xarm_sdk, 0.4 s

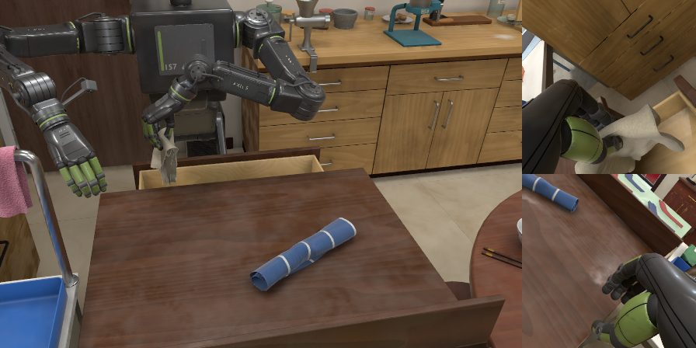R 543 -236 926, 0 18 -98, 90 43 8, 36, tips 15 21 124, 21 72 125, 4 72 126, -13 73 122, -27 75 109. L 326 -96 893, 5 -2 -100, 0 100 -2, 1, tips 15 -34 125, 21 -51 126, 4 -49 126, -13 -47 122, -28 -49 109. Base. Camera 1435 -62 1496, -82 18 -54, 20 98 1
right.set_servo_cartesian([542.6, -236.0, 926.0, 175.5, -9.6, 116.2])
right.set_gripper_position(319)
right.move_thumb(14.7, 21.1, 124.1)
right.move_index(20.8, 72.2, 125.4)
right.move_middle(3.9, 72.0, 125.7)
right.move_ring(-12.6, 72.7, 121.7)
right.move_little(-27.1, 74.5, 109.0)
left.set_servo_cartesian([326.3, -95.7, 893.3, -178.7, 3.2, 179.8])
left.set_gripper_position(7)
left.move_thumb(14.8, -34.3, 125.4)
left.move_index(20.9, -51.1, 125.9)
left.move_middle(3.9, -49.1, 126.3)
left.move_ring(-12.5, -47.1, 121.9)
left.move_little(-28.0, -48.5, 109.3)
base.move(0.0, 0.0, 0.0)

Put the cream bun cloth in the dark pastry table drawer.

right.set_servo_cartesian([542.8, -236.0, 925.9, 175.5, -9.6, 116.2])
right.set_gripper_position(320)
right.move_thumb(14.8, 21.0, 124.2)
right.move_middle(4.0, 72.1, 125.7)
right.move_little(-27.2, 74.7, 109.0)
left.set_servo_cartesian([305.9, -101.3, 854.4, -178.7, 3.1, 179.8])
left.set_gripper_position(3)
left.move_thumb(16.5, -49.8, 120.8)
left.move_index(20.1, -42.8, 123.4)
left.move_middle(4.7, -43.4, 124.3)
left.move_ring(-12.5, -47.6, 121.8)
left.move_little(-27.9, -48.5, 109.3)
base.move(0.0, 0.1, 0.0)
